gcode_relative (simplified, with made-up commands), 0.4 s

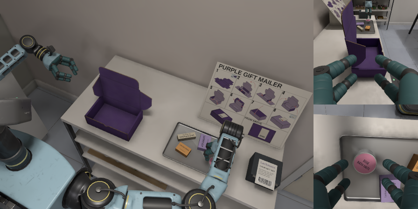R 482 -511 78, 0 0 -100, -7 100 0, 56, tips 19 -36 131, 19 36 131, -19 36 131, -19 -36 131. L 497 219 223, 1 -91 -42, -100 -1 0, 29, tips 19 23 131, 19 -23 131, -19 -23 131, -19 23 131. Base. Camera -44 -445 1029, 56 24 -80, 44 -90 3

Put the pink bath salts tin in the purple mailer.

T1 G91 G1 X0.1 Y0.5 Z-32.2 A0.0 B0.0 C0.0 S55.9
T2 G91 G1 X0.0 Y0.0 Z0.0 A0.0 B0.0 C0.0 S29.4
